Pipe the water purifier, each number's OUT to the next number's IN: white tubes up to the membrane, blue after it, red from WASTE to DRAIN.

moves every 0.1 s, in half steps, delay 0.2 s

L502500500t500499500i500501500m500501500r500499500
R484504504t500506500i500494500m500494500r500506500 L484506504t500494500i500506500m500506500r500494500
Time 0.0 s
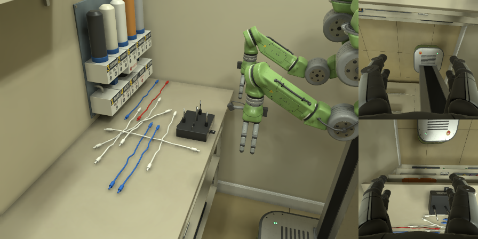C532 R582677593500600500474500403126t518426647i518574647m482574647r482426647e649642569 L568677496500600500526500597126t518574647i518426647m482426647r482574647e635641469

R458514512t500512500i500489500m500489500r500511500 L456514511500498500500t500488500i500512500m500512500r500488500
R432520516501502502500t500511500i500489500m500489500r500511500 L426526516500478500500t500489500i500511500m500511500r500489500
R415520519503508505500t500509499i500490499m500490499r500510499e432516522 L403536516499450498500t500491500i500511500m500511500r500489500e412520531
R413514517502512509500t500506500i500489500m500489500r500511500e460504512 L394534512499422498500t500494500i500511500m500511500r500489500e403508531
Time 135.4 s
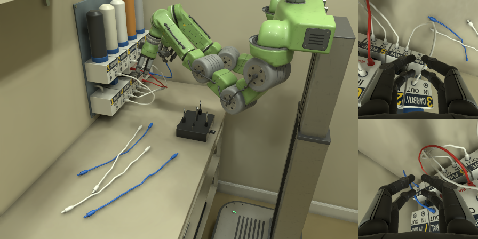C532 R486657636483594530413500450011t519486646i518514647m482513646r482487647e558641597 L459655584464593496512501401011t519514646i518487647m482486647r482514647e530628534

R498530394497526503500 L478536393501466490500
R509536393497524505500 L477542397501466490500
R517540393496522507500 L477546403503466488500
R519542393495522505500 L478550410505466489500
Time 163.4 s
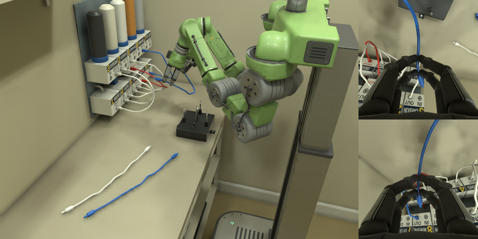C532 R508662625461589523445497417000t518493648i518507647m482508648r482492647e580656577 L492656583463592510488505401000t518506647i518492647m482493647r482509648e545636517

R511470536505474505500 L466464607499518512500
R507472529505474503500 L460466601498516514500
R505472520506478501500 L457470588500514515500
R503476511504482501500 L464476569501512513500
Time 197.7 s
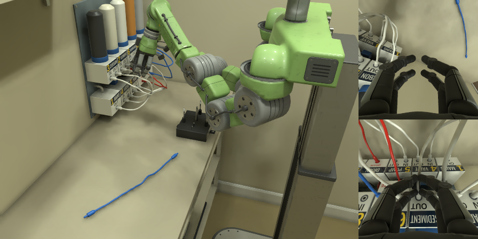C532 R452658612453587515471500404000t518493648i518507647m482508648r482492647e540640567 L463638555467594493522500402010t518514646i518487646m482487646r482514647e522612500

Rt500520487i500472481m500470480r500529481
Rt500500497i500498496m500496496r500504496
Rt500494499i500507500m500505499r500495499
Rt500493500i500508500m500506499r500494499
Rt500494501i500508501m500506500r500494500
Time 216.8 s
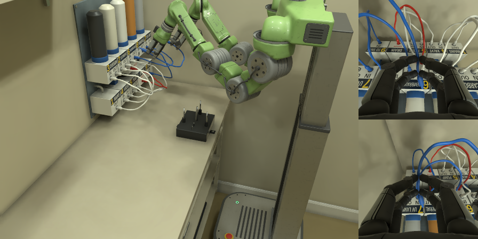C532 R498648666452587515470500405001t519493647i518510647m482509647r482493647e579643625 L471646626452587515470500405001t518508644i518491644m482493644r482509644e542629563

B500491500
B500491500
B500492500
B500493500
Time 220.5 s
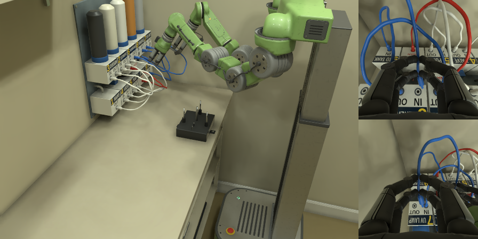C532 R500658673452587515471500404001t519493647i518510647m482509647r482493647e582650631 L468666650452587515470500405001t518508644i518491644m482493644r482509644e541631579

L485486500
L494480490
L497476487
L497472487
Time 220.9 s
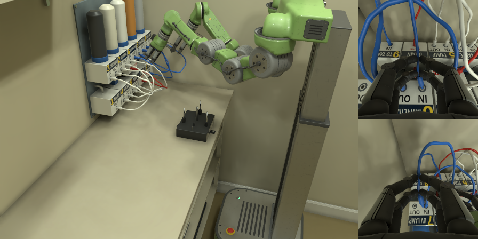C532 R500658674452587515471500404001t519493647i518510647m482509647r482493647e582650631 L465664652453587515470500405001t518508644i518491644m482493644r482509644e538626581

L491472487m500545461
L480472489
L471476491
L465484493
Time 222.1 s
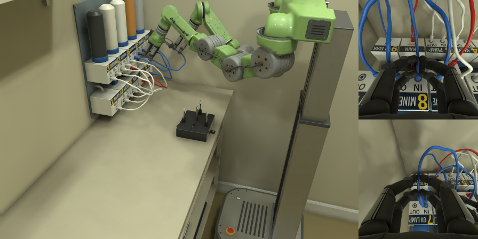C532 R501658674452587515471500404001t519493647i518510647m482509647r482493647e582650631 L463658650453587515470500405001t518508644i518491644m482493644r482508644e536622581

hold
L505496495
hold
hold
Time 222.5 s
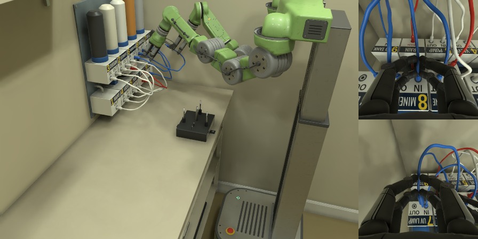C532 R500658674452587515471500404001t519493647i518510647m482509647r482493647e582650631 L463659650453587515470500405001t518508644i518491644m482493644r482508644e538624580

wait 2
Lt500471480i500542467m500541467r500458467
Lt500484492i500525486m500524486r500475486
R490496506502502500500 L514480493t500500501i500503500m500502500r500497500
R472494520504502499500 L528452489t500505502i500495502m500494502r500505502
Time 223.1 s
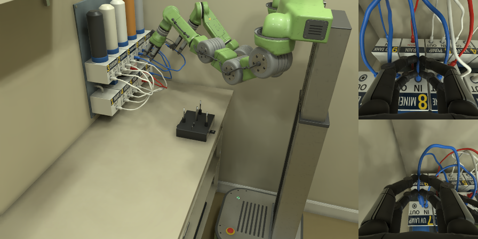C532 R500658674452587515471500404001t519493647i518510647m482509647r482493647e582650631 L464659650453587515470500405001t518508644i518491644m482492644r482509644e538624580

R452502533504502499500 L545432476499486496500t500505502i500494502m500494501r500505501
R438516542 L558428459499468489500m500494502r500506502
R434530541 L564438442498452485500t500501501i500498501
R439540530497498503500 L568448429497444481500
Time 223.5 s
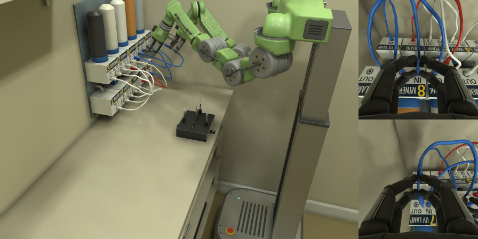C532 R493659679453587517470502405001t519493647i518510647m482509647r482493647e575648636 L470649647453588512476501403010t518513647i518487646m482488646r482512646e541620580

R457532514 L564460428499446481500t500499500
R483514502 L554468435500454484500
R499500496500500502500 L536480456499468489500
R503496497 L518490478
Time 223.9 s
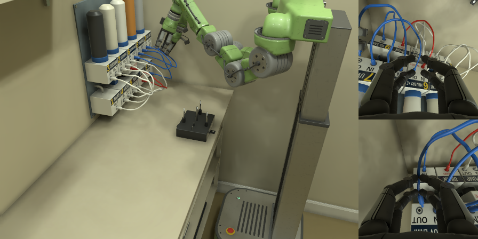C532 R482666685453587515470500404001t519493647i518510647m482509647r482493647e569648639 L481640635461592498508501400011t518514647i518486647m482486647r482514647e545615577

hold
hold
hold
R484494513
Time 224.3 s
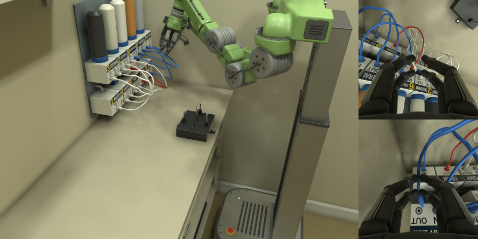C532 R482666684452587514470500404001t519493647i518510647m482509647r482493647e569648639 L486637630466594493522500402011t518513647i518486647m482486647r482514647e546611575

R471488524
R472486520
R482488508
R493484496
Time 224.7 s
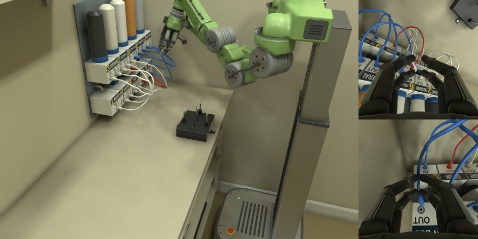C532 R478665688452587514470500404001t519493647i518510647m482509647r482493647e565645642 L486637630466594492522500402011t518513647i518486647m482486647r482514647e546611575

R499478489
R499470487
R495468488
R485472492
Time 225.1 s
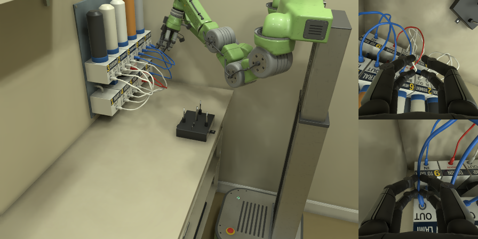C532 R476663688453587514470499405001t519493647i518510647m482509647r482493647e564644642 L486637630466594492522500402011t518513647i518486647m482486647r482514647e546611575

R474478497
R469486500
R468492504
hold
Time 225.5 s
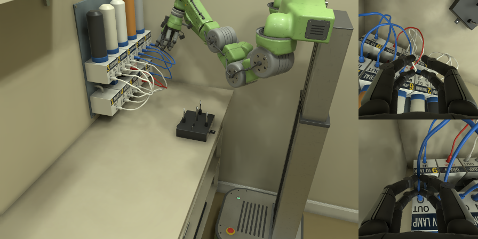C532 R476659687453587514470499405001t519493647i518510647m482509647r482493647e562641643 L487637630466594492522500402011t518513647i518486647m482486647r482514647e546611575

R481498503m500449453
hold
hold
R496500499r500550452
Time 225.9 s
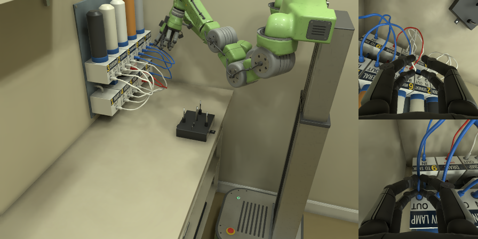C532 R474658687453587514470499405001t518493647i518510647m482509647r482493647e561640643 L487637629466594492522500402011t518513647i518486647m482486647r482514647e545611576

R509500496
R507500496502500500500
hold
hold
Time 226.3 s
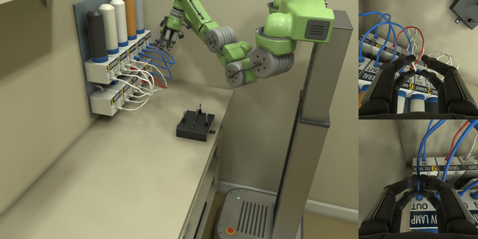C532 R475658687452587514470500404001t518493647i518510647m482509647r482493647e562641643 L486637630466594492522500403011t518513647i518486647m482486647r482514647e545611575

hold
hold
Rt500537472i500451458m500452458r500547457
Rt500522486i500467479m500468479r500531479
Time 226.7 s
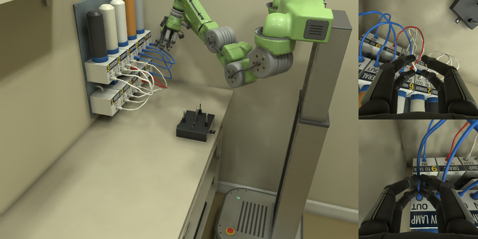C532 R475658687452587515470500404001t518493647i518510647m482509647r482493647e563641642 L486637630466594492522500402011t518513647i518486647m482486647r482514647e546611575

Rt500501497i500493496m500494496r500504496
Rt500494499i500503499m500505499r500494499
R502498499t500494500i500505500m500505500r500494499
Rt500495500m500505500r500494500
Rr500497501 L503498497
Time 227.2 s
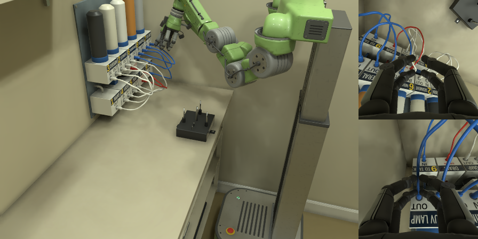C532 R475658687452587515471500404005t518489646i518510646m482511646r482490646e563641642 L486637630466594492522500402011t518513647i518486647m482486647r482514647e546611575

Rt500501500i500501500m500501500
R510482494t500501500m500499500 L504506484500502500500
R523458489i500499500 L505520464500508502500
R536448482 L506538437501516504500
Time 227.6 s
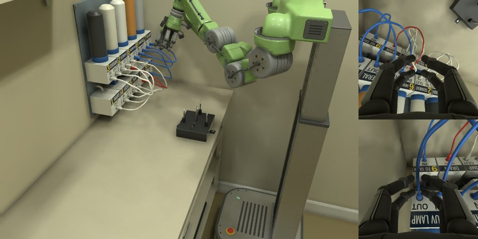C532 R476658687452587515470500404012t518486646i518514646m482514646r482486647e563641642 L486637630466594492522500402011t518513647i518486647m482486647r482514647e546612575

R540456473500500498500 L507552415500522506500
R545476454 L511558402499524506500
R553498431499500496500 L511558402499524506500
R561520416497500495500 L510556405499522504500
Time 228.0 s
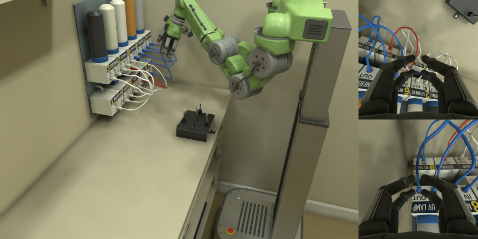C532 R482649683452587515470500405011t518486646i518513646m482513646r482486647e567640639 L487646617462593497510501400011t518513647i518486647m482486647r482514647e552628561

R563534409498500493500 L511554410499522504500
R561544406 L513550410499522504500
R558550403499500496500 L513546408497522503500
R553556404497500495500 L516540407498520501500
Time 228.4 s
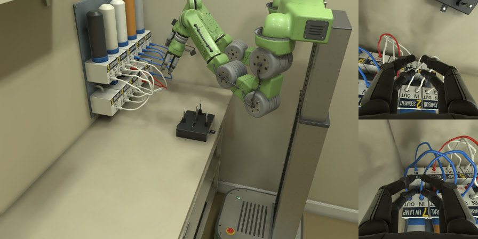C532 R493652669454588514470500405011t518486646i518513646m482513646r482486647e575646632 L489656600459591503495501400011t518513647i518486647m482486647r482514647e557639548

R551560406498500493500 L520538404498520500500
R546564409 L521534410498520500500
R542568408497498495500 L517528424498518500500
R536566416497498495500 L513518450498512500500
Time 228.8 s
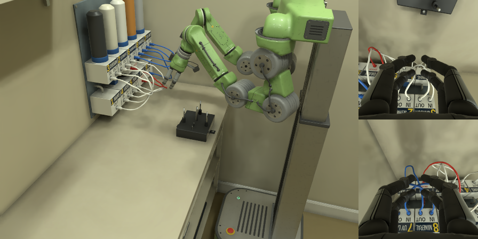C532 R506665647457589514470501405011t518486646i518513646m482513646r482486647e592658618 L493666578459590510477501403011t518513647i518486647m482486647r482514647e568654530

R528556433 L506508477
R520538455499500498500e518532488 Le482536512
R509518482499500498500
hold
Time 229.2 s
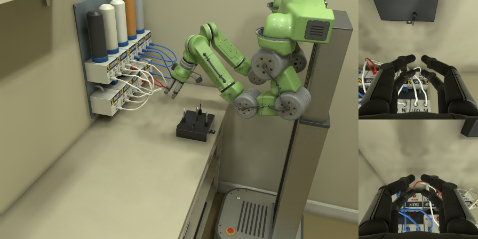C532 R513677631459590513470501404011t518486646i518513646m482513646r482486647e601666613 L495669570460591513470500405011t518513647i518486647m482486647r482514647e571657526

hold
hold
hold
hold
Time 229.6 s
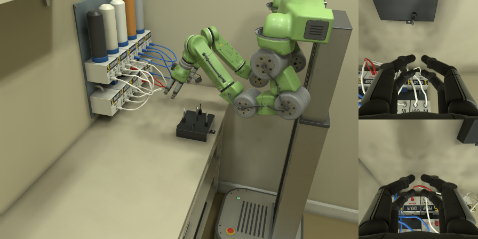C532 R513679630460591513471500404011t518486646i518513646m482513646r482486647e600667613 L494669570460591512470500404011t518513647i518486647m482486647r482514647e571657526

R502500499 L504498501
hold
hold
hold
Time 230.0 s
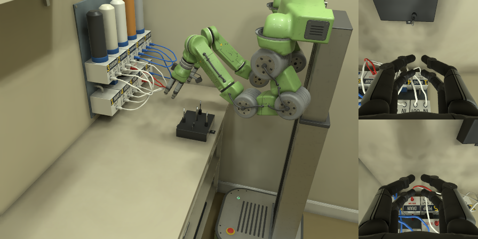C532 R513679630460591513471500404011t518486646i518513646m482513646r482486647e600667613 L495669570460591512470500404011t518513647i518486647m482486647r482514647e571657526

hold
hold
hold
hold
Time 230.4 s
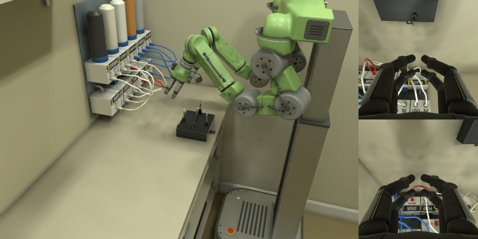C532 R513679630460591513471500404011t518486646i518513646m482513646r482486647e600667613 L495669570460591512470500404011t518513647i518486647m482486647r482514647e571657526

hold
hold
hold
hold
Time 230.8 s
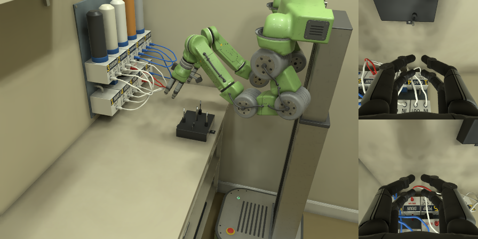C532 R513679630460591513471500404011t518486646i518513646m482513646r482486647e600667613 L495669570460591512470500404011t518513647i518486647m482486647r482514647e571657526

done
